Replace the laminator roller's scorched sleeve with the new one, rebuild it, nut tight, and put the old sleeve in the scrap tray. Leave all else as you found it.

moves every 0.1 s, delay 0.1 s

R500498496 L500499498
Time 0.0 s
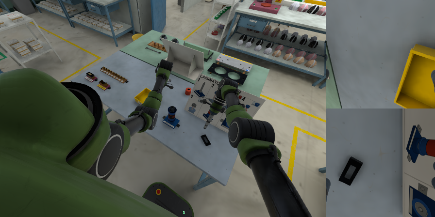C554 R579682361500600500556500583126t500425646i512574647m488574647e573600294 L505682427512588546446545429126t500575645i512426647m488426647e483634331

R499496496 L500497498
R499490496e500491500 L500491498e501490502
R499482495e500486499 L500483499e501481502
R500473495e500483497 L500473499e501474502
R500466495e501473500 L500466498e501470503
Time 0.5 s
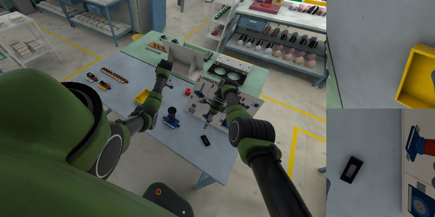C554 R579681361500600500556500583126t500425646i512574647m488574647e573601293 L505681427512588546446545429126t500575645i512426647m488426647e483635331

R500465495e501469501 L500465498e501469503
R500465495e501465502 L500466498e501468503
R499467495e501465502 L500468498e501468502
R499468495e501466501 L500469499e501468502
R499468495e501467501 L500469498e501468502
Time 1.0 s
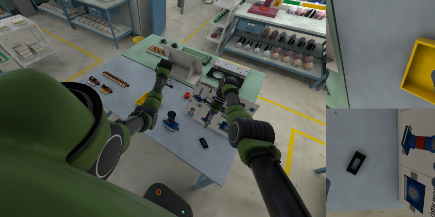C554 R579680361500600499556501583126t500425646i512574647m488574647e573600293 L505680427512588546446545429126t500575645i512426647m488426647e483634331

R500468495e501467501 L500469498e501467502
R500469495e501469500 L500470498e501468502
R500474495e501467501 L500474498e501468502
R500482495e501474502 L501482498e501476502
Re501483502 Le501486502
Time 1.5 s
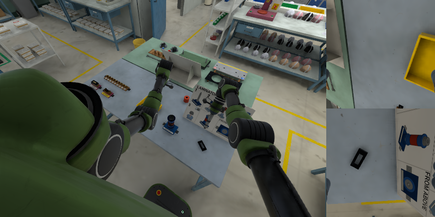C554 R579682361500600500556500583126t500425646i512574647m488574647e573600294 L505682427512588546446545428126t500575645i512426647m488426647e483634331

Re501491501
Re501495501 L500498499
Re500497500
Re500498500
R499497495e500498499
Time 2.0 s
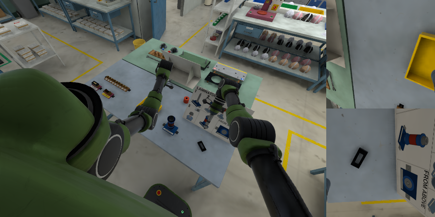C554 R579682361500600500556500583126t500425646i512574647m488574647e573599294 L505682427512588546446545428126t500575645i512426647m488426647e483634331

Re500498500
hold
hold
B500504500
B501510501
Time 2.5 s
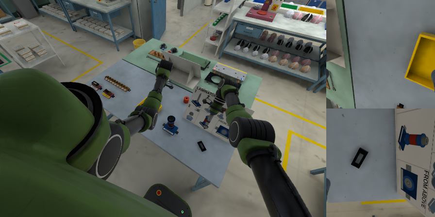C554 R579682361500600500556500583126t500425646i512574647m488574647e572599294 L505682427512588546446545428126t500575645i512426647m488426647e483634331

B502517502
B502524502
B502531503
B503537503
B504542504
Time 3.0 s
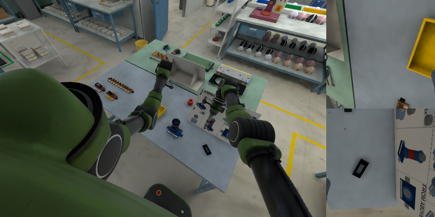C554 R579682361500600500556500583126t500425646i512574647m488574647e574599293 L505681428512588546446545429126t500575645i512426647m488426647e485634330

B504546504
B504551505
B504555505
B504558505
B504559505
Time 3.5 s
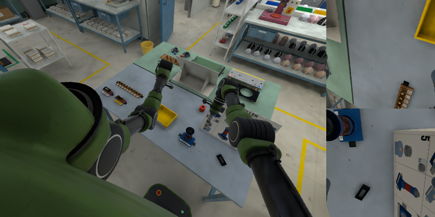C554 R579682361500600500556500583126t500425646i512574647m488574647e572599294 L505682427512588546446545428126t500575645i512426647m488426647e482634331

B505560506
B505561506
B505561506
B505559505
B505557505
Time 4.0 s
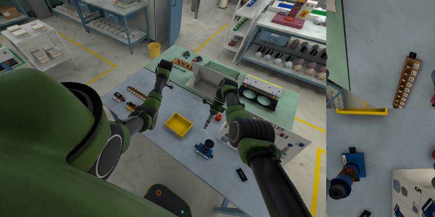C554 R579682360500600500556500583126t500425646i512574647m488574647e576599291 L505682427512588546446545428126t500575645i512426647m488426647e486634329

B504554505
B504550505
B503545504
B503540504
B503535503
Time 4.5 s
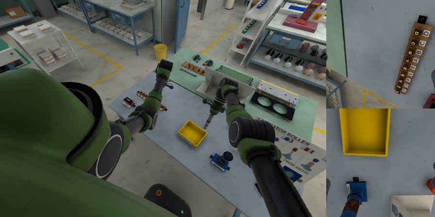C554 R580682360500600500556500583126t500425646i512574647m488574647e576599292 L506682427512588546446545428126t500575645i512426647m488426647e486634329

B503529503
B502522502
B501515501
B500508500
hold
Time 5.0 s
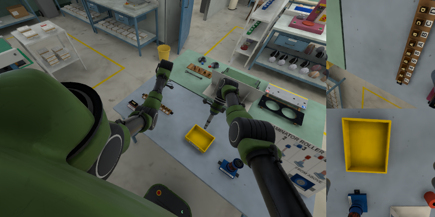C554 R580682360500600500556500583126t500425646i512574647m488574647e574599292 L506682427512588546446545428126t500575645i512426647m488426647e484634330

hold
hold
hold
hold
hold
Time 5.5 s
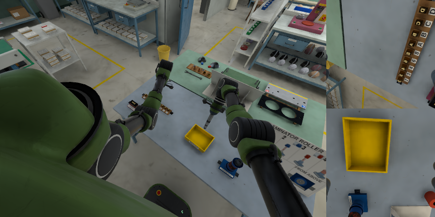C554 R579682361500600500556500583126t500425646i512574647m488574647e572599294 L505682427512588546446545428126t500575645i512426647m488426647e483634331

hold
hold
hold
R514500493500506498500t500504500i500496500m500496500 L518498496503504499500t500496500i500504500m500504500
R527503491501512497500t500512500i500488500m500488500 L536498494506509498500t500488500i500512500m500512500
